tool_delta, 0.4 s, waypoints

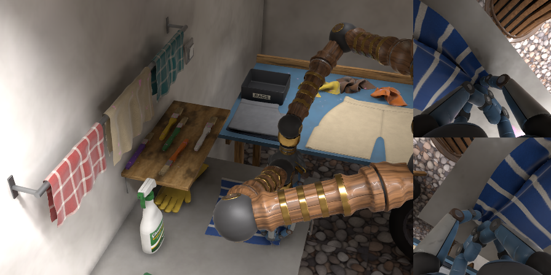R 271 1277 1421, 0 100 0, -95 0 32, 22, tips 0 -17 179, -27 0 110, 0 25 179, 15 0 140. L 207 1277 1185, -1 100 1, 95 1 -32, 0, tips 0 6 175, -27 0 110, 0 -13 179, 12 0 140. Base. Camera 2206, -1 59 81, 100 1 0

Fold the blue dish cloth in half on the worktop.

R499501503500499500478t500515494i501500503m500489499r506500490 L500501503498500501500t500496498i501500504m500508497r506500489 B500500500
